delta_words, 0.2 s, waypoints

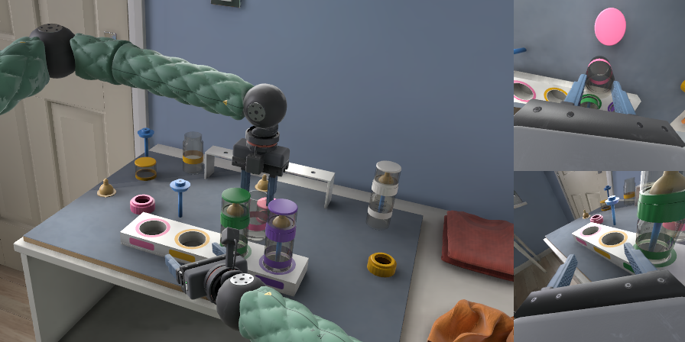R -83 601 808, -47 22 85, 88 0 48, 86. L 37 556 968, 0 100 0, 93 0 -36, 46. Base. Camera 675, 3 45 89, 100 -6 0

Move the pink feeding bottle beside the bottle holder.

R right 0 tipaway 0 L up 23 near 1 close 5 B500500500
